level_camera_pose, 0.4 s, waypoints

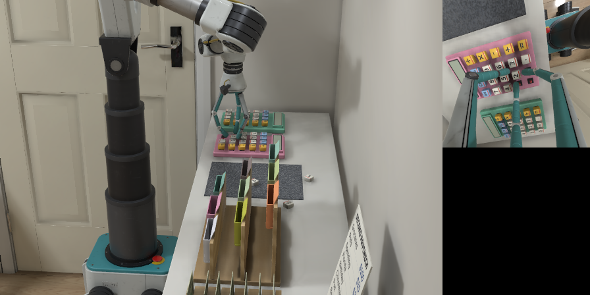R 35 806 1893, 1 100 0, -64 1 76, 31, tips 0 -24 200, 18 11 200, -18 10 200. Base. Camera 853, 0 41 91, 100 0 0
R509701723501600500436501576031t500500500i500500500m500500500 B500500500

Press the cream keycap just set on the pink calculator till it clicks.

R506701727500600501436500577028t500503500i501500500m500500499
